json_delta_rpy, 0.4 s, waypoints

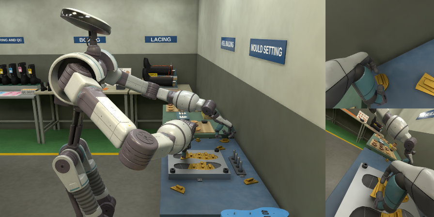R 542 18 887, 2 12 -99, 22 97 12, 17, tips 24 32 134, 26 82 135, 9 56 78. L 841 373 842, 0 0 -100, -99 -15 0, 26, tips 24 -26 133, 25 -91 135, 8 -54 93. Base. Camera 439 -1426 1547, -2 97 -26, 100 1 -1

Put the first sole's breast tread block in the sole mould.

{"right": {"position": {"x": -8.0, "y": 40.6, "z": -7.8}, "rotation": {"roll": 1.6, "pitch": 0.2, "yaw": 11.4}, "grip": 0.01, "thumb": {"thumb_x": 1.3, "thumb_y": 16.7, "thumb_z": -7.4}, "index": {"index_x": 2.8, "index_y": -15.3, "index_z": -7.8}, "middle": {"middle_x": 0.0, "middle_y": 0.0, "middle_z": -0.1}}, "left": {"position": {"x": -0.2, "y": -0.1, "z": 0.1}, "rotation": {"roll": -0.2, "pitch": -0.1, "yaw": -0.1}, "thumb": {"thumb_x": 0.1, "thumb_y": 0.8, "thumb_z": -0.2}, "index": {"index_x": -0.1, "index_y": -0.3, "index_z": -0.1}, "middle": {"middle_x": 0.0, "middle_y": -0.5, "middle_z": -0.9}}, "base": {"forward": -0.1, "left": 0.1, "turn_left": 0.0}}
